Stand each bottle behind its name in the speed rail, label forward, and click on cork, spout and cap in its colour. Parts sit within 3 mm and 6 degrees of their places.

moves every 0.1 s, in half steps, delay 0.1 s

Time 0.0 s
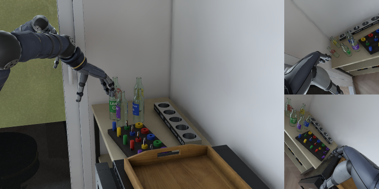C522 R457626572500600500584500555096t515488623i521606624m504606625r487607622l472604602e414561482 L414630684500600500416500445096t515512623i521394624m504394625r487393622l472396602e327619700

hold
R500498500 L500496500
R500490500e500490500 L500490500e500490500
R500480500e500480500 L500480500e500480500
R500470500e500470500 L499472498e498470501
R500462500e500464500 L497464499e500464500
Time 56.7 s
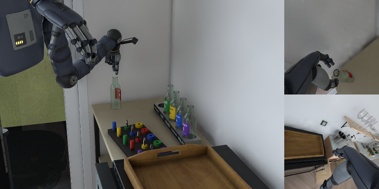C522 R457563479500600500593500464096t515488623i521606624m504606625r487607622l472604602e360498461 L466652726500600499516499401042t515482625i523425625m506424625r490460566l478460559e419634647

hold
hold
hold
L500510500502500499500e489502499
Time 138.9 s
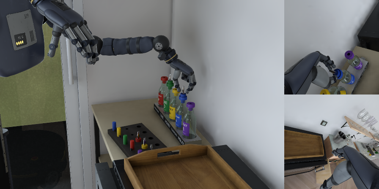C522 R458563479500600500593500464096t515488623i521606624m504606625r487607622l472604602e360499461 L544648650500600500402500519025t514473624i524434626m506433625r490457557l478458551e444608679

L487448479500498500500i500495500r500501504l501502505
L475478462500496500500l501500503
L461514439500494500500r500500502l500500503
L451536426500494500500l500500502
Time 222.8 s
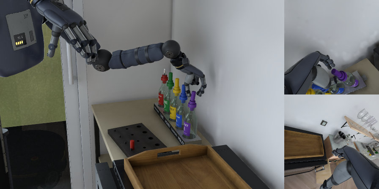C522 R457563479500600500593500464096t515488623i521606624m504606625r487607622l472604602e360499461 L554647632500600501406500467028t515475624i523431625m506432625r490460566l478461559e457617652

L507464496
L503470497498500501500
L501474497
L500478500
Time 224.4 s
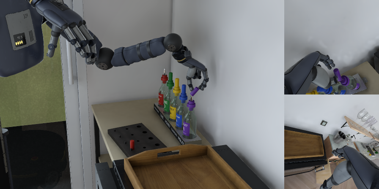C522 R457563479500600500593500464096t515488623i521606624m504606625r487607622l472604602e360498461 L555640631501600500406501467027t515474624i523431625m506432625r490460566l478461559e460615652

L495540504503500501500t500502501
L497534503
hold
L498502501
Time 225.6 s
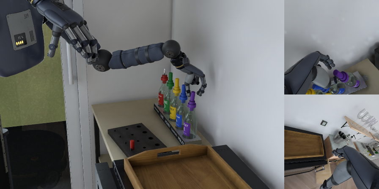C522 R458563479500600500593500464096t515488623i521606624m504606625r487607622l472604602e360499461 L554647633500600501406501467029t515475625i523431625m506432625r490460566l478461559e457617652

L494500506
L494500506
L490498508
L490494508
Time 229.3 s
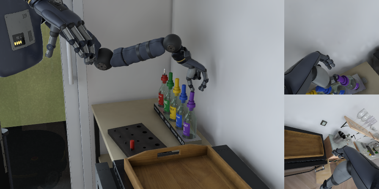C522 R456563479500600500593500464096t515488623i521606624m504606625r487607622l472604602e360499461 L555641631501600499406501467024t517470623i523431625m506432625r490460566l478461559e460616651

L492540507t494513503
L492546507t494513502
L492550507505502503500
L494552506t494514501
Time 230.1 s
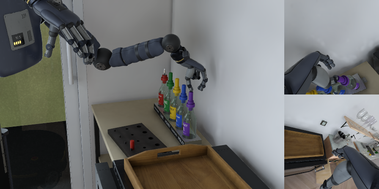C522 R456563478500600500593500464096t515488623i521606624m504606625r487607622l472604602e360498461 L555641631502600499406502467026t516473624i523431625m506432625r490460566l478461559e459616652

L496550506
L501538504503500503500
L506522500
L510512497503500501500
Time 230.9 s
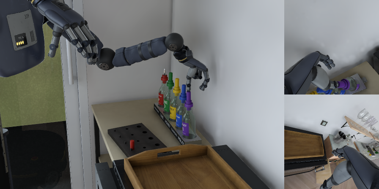C522 R458563479500600500593500465096t515488623i521606624m504606625r487607622l472604602e360499461 L556640631500600500406499467041t509487625i523431625m506431625r490460566l479461559e461615651

L448494483500504500500t504491499e470514518
L431516476500506500500t503493499e453524524
L422534473500510500500
L417546470500514500500
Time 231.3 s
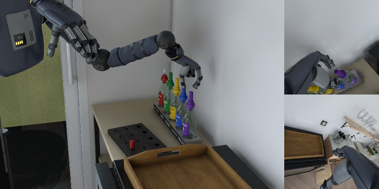C522 R457563479500600500593500464096t515488623i521606624m504606625r487607622l472604602e360498461 L546638628501600500405500470032t514477624i523431625m506431625r490460566l478461559e455618654

L415548471500518500500
L417550470501520502500
L417552470501524502500
L419554470498528501500
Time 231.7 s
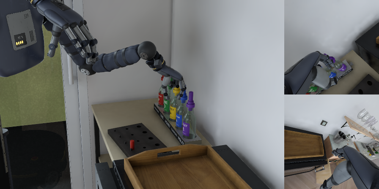C522 R457563479500600500593500464096t515488623i521606624m504606625r487607622l472604602e360498461 L529648622501600500402501481030t515476624i523431625m506431625r490460566l478461559e440624660

L419556472498530501500
L420556473500534500500
L419556472500536500500
L422560473500540500500
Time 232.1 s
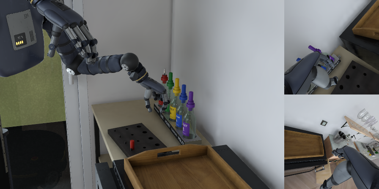C522 R458563479500600500593500464096t515488623i521606624m504606625r487607622l472604602e360499461 L511659615501600500400501504030t515476624i523431625m506431625r490460566l479461559e424626666

L426564474501544502500
L433566475499546503500
L441566479498544501500
L460558488500534500500
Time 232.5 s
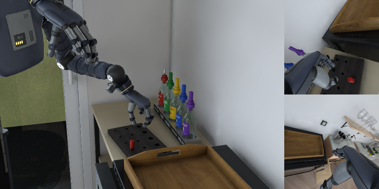C522 R457563479500600500593500464096t515488623i521606624m504606625r487607622l472604602e360499461 L495672610500600500406500534030t515476624i523431625m506431625r490460566l479461559e415622674

L479544492500522500500
L492526496
L497510499498504501500
hold
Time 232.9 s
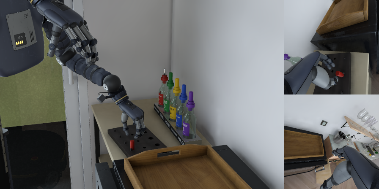C522 R458563479500600500593500464096t515488623i521606624m504606625r487607622l472604602e360499461 L490682608500600500414500551030t515476624i523431625m506431625r490460566l479461559e414619677

L501500502500500500500
L500500500
hold
hold
L500512500
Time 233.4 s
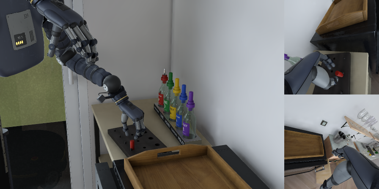C522 R457563479500600500593500464096t515488623i521606624m504606625r487607622l472604602e360499461 L489682608500600500414500551030t515476624i523431625m506431625r490460566l479461559e414619678

L500526500t500498500i500502500m500502500
L499536498t500496500i500505500m500505500
L499536498t500496500
L500524500t500495500i500505500m500505500
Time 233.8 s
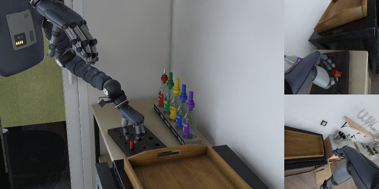C522 R457563479500600500593500464096t515488623i521606624m504606625r487607622l472604602e360498461 L489688607500600500414500551025t515474624i523434625m506434625r490460566l479461559e414620676

L500510500t500496500i500505500m500505500
Lt500496500i500505500m500505500
Lt500496500i500505500m500505500
Lt500496500i500505500m500505500
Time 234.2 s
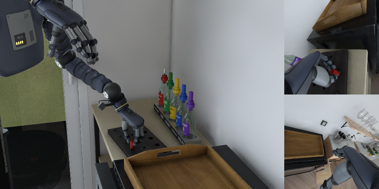C522 R458563479500600500593500464096t515488623i521606624m504606625r487607622l472604602e360498461 L490690607500600500414500551014t515469624i523440625m506440625r490460566l479461559e414621675

Lt499500500i500505500m500505500
Lt500497499i500501499m500501499
Lt501488496i499504498m500504497r500500499l500500499
Lt502479493i499506497m500506496r500500497l501500497
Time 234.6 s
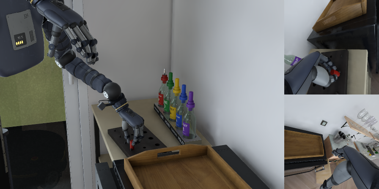C522 R457563479500600500593500464096t515488623i521606624m504606625r487607622l472604602e360498461 L489690607500600500414500551011t515469625i524443625m506442625r490460566l478461559e414621675

Lt503478492i498509497m499509496
Li498510496m499510496r500500497
Lr500500497l500500498
Lt502482494i498511496l500500498
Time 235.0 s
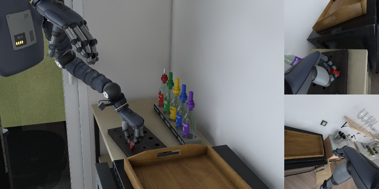C522 R458563479500600500593500464096t515488623i521606624m504606625r487607622l472604602e360499461 L489690607500600500414500551007t515465623i524443625m505442625r491460562l479461556e414621675

L501486502500498500500r500500497l500500498
L501468504r500500497l500499498
L507450521500494500500
L514438544500488500500t503481493r499499498l500499498e504466539
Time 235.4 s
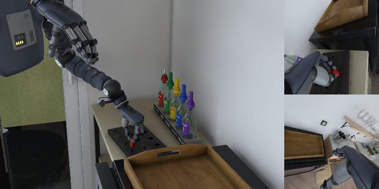C522 R458563479500600500593500464096t515488623i521606624m504606625r487607622l472604602e360499461 L490686608500600500413500550007t515465624i524444625m505443625r491460559l479460554e414621676

L522436567500484500500
L528440579500484500500
L530448587500484500500r500499499l500499499
L531452589500484500500
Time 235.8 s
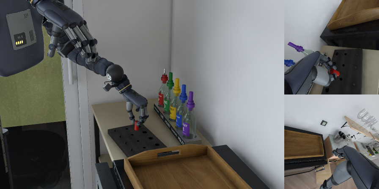C522 R457563479500600500593500465096t515488623i521606624m504606625r487607622l472604602e360498461 L495673623500600500408500540007t515465624i524443625m505443625r490459557l478459552e414612685

L531456589501482502500
L533456590501482502500r500499499l500500499
L533458590502484499500
L532458591502484499500
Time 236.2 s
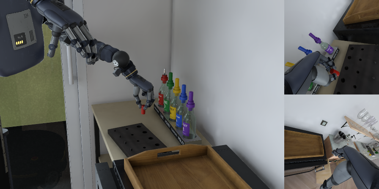C522 R457563479500600500593500464096t515488623i521606624m504606625r487607622l472604602e360498461 L502663642500600500404500528007t515465624i524443625m505443625r490458556l478458551e415600695

L530460593500482500500
L532460593500482500500
L532460591500484500500
L532458591502484499500
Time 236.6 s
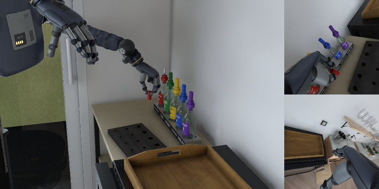C522 R457563479500600500593500464096t515488623i521606624m504606625r487607622l472604602e360498461 L509654661500600499401500516007t515465624i524443625m505443625r490458556l478458551e414590700

L532458591502484499500
L532458591500482500500
L532458593500482500500
L532460593501484502500
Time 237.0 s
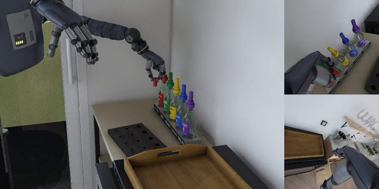C522 R457563479500600500593500464096t515488623i521606624m504606625r487607622l472604602e360498461 L515645681500600499400500503007t515465624i524443625m505443625r490458556l478458551e414585703

L532462593503484501500
L533460590502484499500e523478505
L531464589500484500500t504481493i497511496r500499500e525478505
L530468585500484500500e528480503
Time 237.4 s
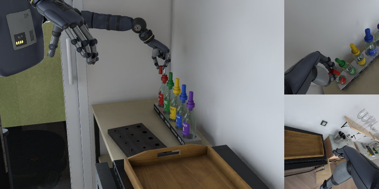C522 R458563479500600500593500464096t515488623i521606624m504606625r487607622l472604602e360498461 L522637700500600499400500492007t515465624i524443625m505443625r490458556l478458551e418581704

L524480568502488499500e526484502
L518490549502492499500
L509500527
hold
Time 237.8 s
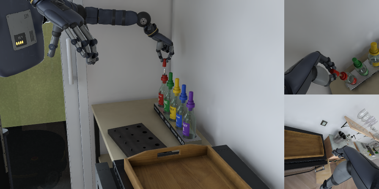C522 R458563479500600500593500464096t515488623i521606624m504606625r487607622l472604602e360499461 L527634714500600500401500484008t515465624i523443625m505443625r490457556l478458551e424577704

hold
hold
L499508498501500497500
L501516496501500496500
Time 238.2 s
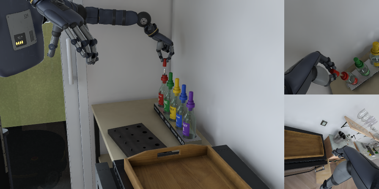C522 R457563479500600500593500464096t515488623i521606624m504606625r487607622l472604602e360499461 L527634714500600500401500484008t515465624i523443625m505443625r490457556l478458551e424577704

L499518496
L500514500
L500512500
L500512500
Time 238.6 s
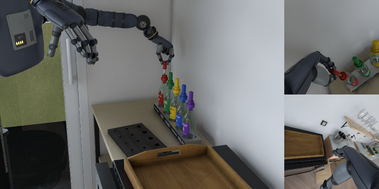C522 R458563479500600500593500464096t515488623i521606624m504606625r487607622l472604602e360499461 L527637713502600500401502484008t515465624i523443625m505443625r490457556l478458551e423578704

L500518500
L500522500
L498524501
L500522500
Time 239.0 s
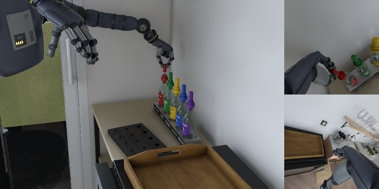C522 R458563479500600500593500464096t515488623i521606624m504606625r487607622l472604602e360499461 L527641713502600500401502484008t515465624i523443625m505443625r490457556l478458551e424579703

L498520501
L500516500
L500510500
hold
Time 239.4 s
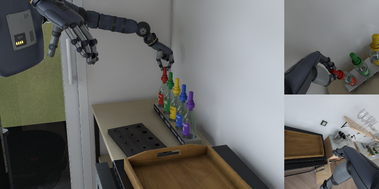C522 R457563479500600500593500464096t515488623i521606624m504606625r487607622l472604602e360499461 L528645713502600500401502484008t515466624i523443625m505443625r490457556l478458551e425580703

hold
hold
Lt503478491i497513494m500510494
L498502501t502482494i498511496m500509496
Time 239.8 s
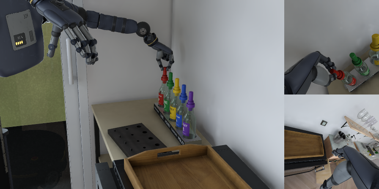C522 R457563479500600500593500464096t515488623i521606624m504606625r487607622l472604602e360499461 L527645713502600500401502484007t515466624i523443625m505443625r490457556l478458551e425580703

L498500501499500503500t501494498i500504499m500503499
L500498500499500504500t500501500i501499500m500499500
Lt500502500i500498500m500498500
L502496499t500503500i500496500m500497500
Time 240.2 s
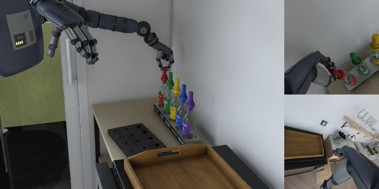C522 R457563479500600500593500464096t515488623i521606624m504606625r487607622l472604602e360499461 L527645713500600500401500484011t515468624i524442625m506442625r490457556l478458551e425579703

L499484498t500503500i500495500m500496500
L500472500t500508500i500490500m500490500r500502503l501501504
L509472503t500505500m500492500r500501503l500501503e509482503
L521480506i500495500r500502507l501502506
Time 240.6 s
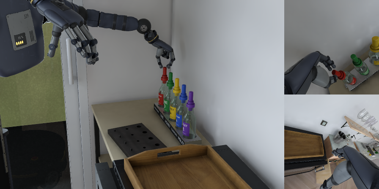C522 R457563479500600500593500464096t515488623i521606624m504606625r487607622l472604602e360499461 L528641714500600500401500484023t515473624i524435625m506435625r490458558l478459553e425579703

L527492506m501499500r500500504l500501503
L527502506r500500504l500500503
L516504505r500500502l500500502
L505506503
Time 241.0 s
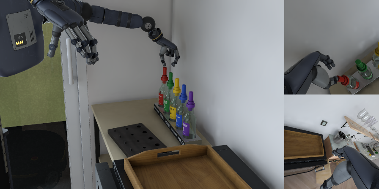C522 R458563479500600500593500464096t515488623i521606624m504606625r487607622l472604602e360498461 L533640715500600500401500484028t515475624i524432625m506432625r490459563l478460557e431574703

L498508501r500500502
L496508501r500500502l501500501
L494518506r500501501
L490530509r500501501
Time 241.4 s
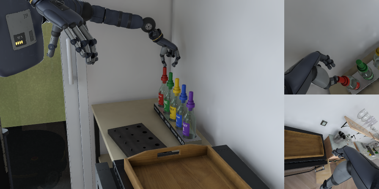C522 R457563479500600500593500464096t515488623i521606624m504606625r487607622l472604602e360498461 L533640715501600500401501484027t515474624i524432625m507432625r490459565l479461559e432574703

L489540512500498500500l500500501
L487548513t499503501
L490548514t498505502
Lt497507503
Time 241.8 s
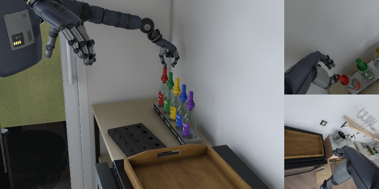C522 R456563478500600500593500464096t515488623i521606624m504606625r487607622l472604602e360498461 L532641715502600500401502483023t517470622i524432625m507432625r490460566l479461560e432575703

Lt496508503
L493546511t495509503
Lt495509503
Lt494510503
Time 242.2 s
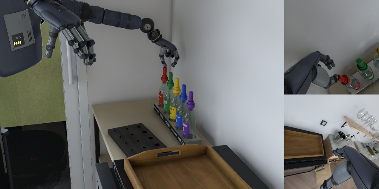C522 R456563478500600500593500464096t515488623i521606624m504606625r487607622l472604602e360498461 L532641716502600499401502483024t517471623i524432625m507432625r490460566l479461560e432575703

L493546511t494511502
L496532508t494511502
L501518502t494511501
L504506501503502501500t495511501
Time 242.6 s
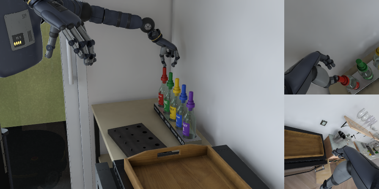C522 R457563478500600500593500464096t515488623i521606624m504606625r487607622l472604602e360499461 L532640715501600499401501483027t514473625i524432625m507432625r490460566l479461560e432575703

L504496499t497512500i500497500m500497500
L501484491502496499500t500516499i500490500m500490500
L502472480499490498500t502511499i500491500
L505472456499482498500t504500499
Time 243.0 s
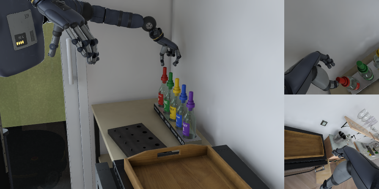C522 R458563480500600500593500465096t515488623i521606624m504606625r487607622l472604602e360499461 L533638714500600500402500481049t511489625i524426626m507426625r490460566l479461560e431574703

L511478431500474500500t503494500
L518484412500466500500t502493500e529464499
L521490403500462500500e551436494
L521494403500462500500e582392482
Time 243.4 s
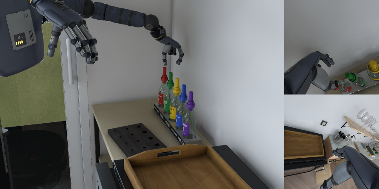C522 R457563479500600500593500464096t515488623i521606624m504606625r487607622l472604602e360498461 L536634699500600500407500462049t514486625i524422625m507422625r490460566l479461560e434570703

L518494408500462500500e607362459
L516498407500462500500
L517502398498462501500
L519502397497462499500
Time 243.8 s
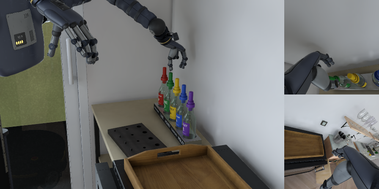C522 R457563479500600500593500465096t515488623i521606624m504606625r487607622l472604602e360498461 L539633679500600501421501439048t515485625i524422625m507422625r490460566l479461560e454546695

L520504399498462501500e591460405
L519506403498462501500e586466394
L517506410500466500500e574472392
L511510431500474500500e551490418
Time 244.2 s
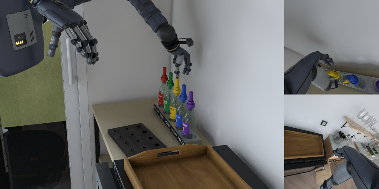C522 R458563479500600500593500464096t515488623i521606624m504606625r487607622l472604602e360498461 L543635658500600500441500419048t515485625i524422625m507422625r490460566l479461560e474536675

L506512454500484500500
L502510480
hold
L501500504
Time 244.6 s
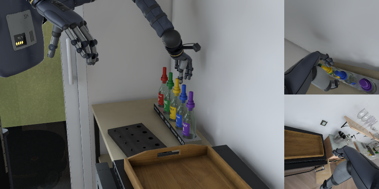C522 R458563479500600500593500464096t515488623i521606624m504606625r487607622l472604602e360499461 L545637649500600501449501414048t515485625i524422625m507422625r490460566l479461560e481536662

hold
hold
hold
L499498498
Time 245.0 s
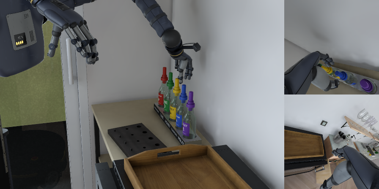C522 R458563479500600500593500464096t515488623i521606624m504606625r487607622l472604602e360499461 L545637650500600500449500414048t515485625i524422625m507422625r490460566l479461560e481536662

L500498500
hold
hold
hold
